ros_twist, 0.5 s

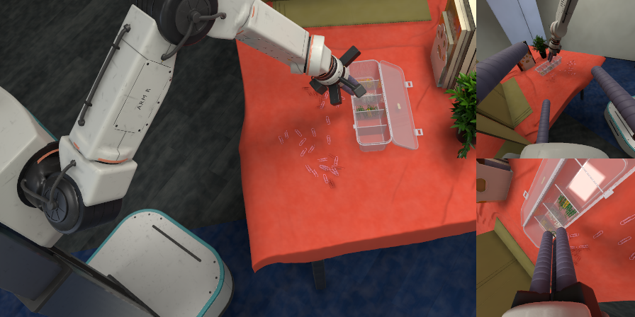R 716 -404 112, 45 -20 -87, -76 -60 -25, 10. L 664 103 351, -6 -99 -15, -100 6 1, 116. Camera 54 -769 1117, 29 42 -86, 60 -78 -18

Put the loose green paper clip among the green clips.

right_twist: {linear: {x: 0.018, y: -0.044, z: -0.034}, angular: {x: -0.25, y: 0.39, z: -0.06}}
right_gripper: {position: 0.006}
left_twist: {linear: {x: 0.001, y: 0.000, z: -0.001}, angular: {x: 0.00, y: 0.00, z: 0.00}}
left_gripper: {position: 0.116}
